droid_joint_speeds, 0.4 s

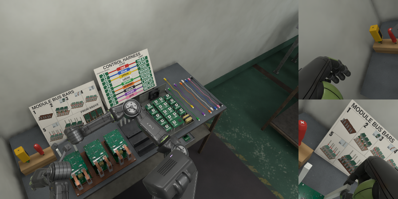R joints 112 26 -111 80 74 -84 93, 613 -186 221, 0 1 -100, 77 -64 0, 0, tips 15 37 124, 16 58 125, 7 45 63, -10 42 56, -22 42 51. L joints 119 23 -86 85 80 -95 68, 539 80 380, 0 0 -100, -99 -14 0, 65, tips 15 -6 124, 21 -87 125, 4 -87 125, -13 -87 122, -28 -90 109. Torso joints 400. Base. Camera 92 278 1339, 13 -62 -78, -96 -27 5

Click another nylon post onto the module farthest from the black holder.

[-0.02, 0.00, 0.00, 0.00, -0.02, 0.01, 0.02, 1.00, 0.000, 0.000, 0.000, 0.000, 0.000, 0.000, 0.000, 0.000, 0.000, 0.000, 0.000, 0.000, 0.000, 0.000, 0.000, 0.00, 0.00, 0.00, 0.00, 0.00, 0.00, 0.00, 0.31, 0.000, 0.000, 0.000, 0.000, 0.000, 0.000, 0.000, 0.000, 0.000, 0.000, 0.000, 0.000, 0.000, 0.000, 0.000, 0.000, 0.000, 0.000, 0.000]
